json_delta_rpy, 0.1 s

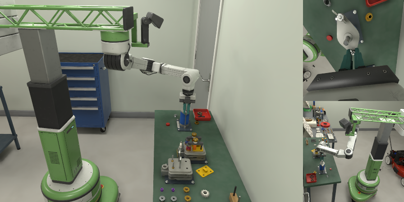R 709 167 134, -1 0 -100, 100 2 -1, 12. Base. Camera 694 -1088 807, -15 89 -44, 99 17 0

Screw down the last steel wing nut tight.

{"arm": {"position": {"x": 0.4, "y": -0.1, "z": 0.4}, "rotation": {"roll": 0.0, "pitch": -0.2, "yaw": -8.4}, "grip": 0.00}}
